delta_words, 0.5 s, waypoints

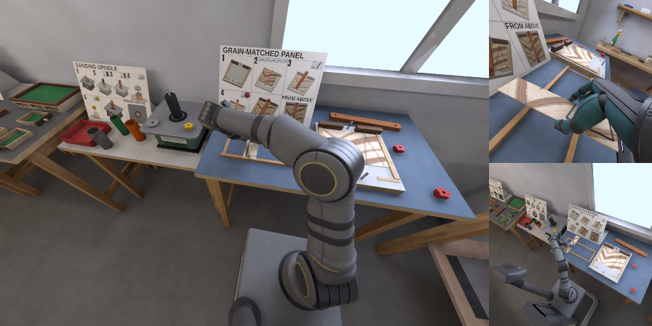R 33 444 433, 7 91 41, 98 1 -19, 26, tips 13 13 104, 13 66 105, 5 37 55. Base. Camera 1371, 0 80 60, 100 0 0

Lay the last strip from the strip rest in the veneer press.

R right 5 up 15 tipaway 0 close 15t501517497i501483497m500501498
